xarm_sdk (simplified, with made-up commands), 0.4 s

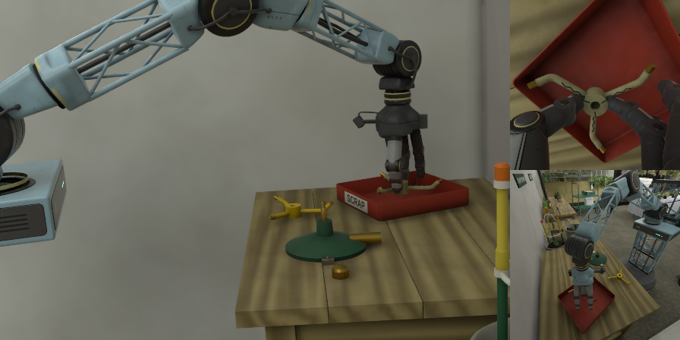R 921 153 64, -1 0 -100, 57 82 0, 29, tips 0 -27 175, 30 95 176, 0 25 177, -30 95 176. Camera 308 -1335 466, 18 96 -22, 98 -20 -8
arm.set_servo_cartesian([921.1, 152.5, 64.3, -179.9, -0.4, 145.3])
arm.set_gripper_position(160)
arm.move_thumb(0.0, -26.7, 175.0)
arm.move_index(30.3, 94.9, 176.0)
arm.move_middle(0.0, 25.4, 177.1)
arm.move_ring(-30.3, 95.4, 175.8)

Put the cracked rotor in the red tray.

arm.set_servo_cartesian([920.6, 151.4, 32.5, -180.0, -0.3, 145.4])
arm.set_gripper_position(80)
arm.move_thumb(0.0, -1.2, 164.3)
arm.move_index(30.3, 94.7, 176.1)
arm.move_middle(0.0, -14.6, 158.2)
arm.move_ring(-30.3, 95.0, 175.9)
